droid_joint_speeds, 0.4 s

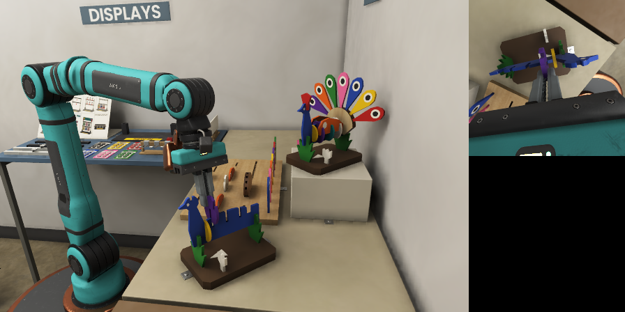R joints 48 -8 104 -5 74 -155, 420 -422 1010, 7 -20 -98, -95 -31 0, 5. Camera 332 -1068 1351, 22 91 -35, 97 -24 -4

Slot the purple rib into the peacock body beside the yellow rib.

[0.00, 0.00, 0.10, 0.00, -0.10, 0.01, 1.00]
